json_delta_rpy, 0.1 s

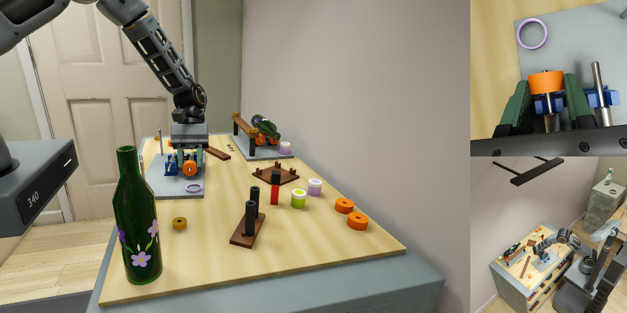R 472 89 50, -8 -61 -79, -99 14 0, 35. Base. Camera 444 -528 317, 21 90 -37, 97 -22 1

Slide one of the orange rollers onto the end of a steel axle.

{"arm": {"position": {"x": 0.1, "y": 2.2, "z": -0.2}, "grip": 0.32}}
